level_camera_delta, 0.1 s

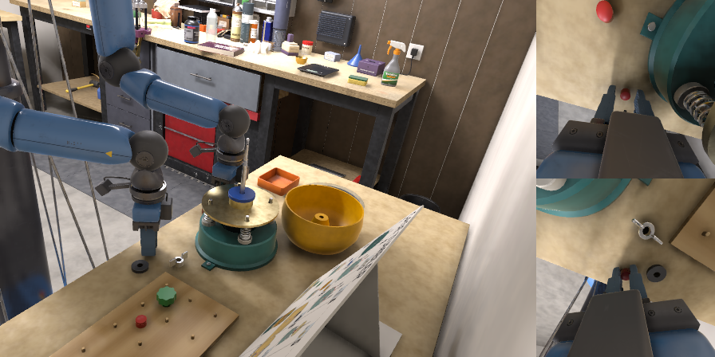R -184 557 689, 0 100 0, 13 0 -99, 17. L -39 552 884, 0 100 0, -36 0 -93, 36. Camera 572, 6 47 88, 99 -12 0

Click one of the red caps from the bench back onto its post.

R500500500500500500483 L499504500500500500500
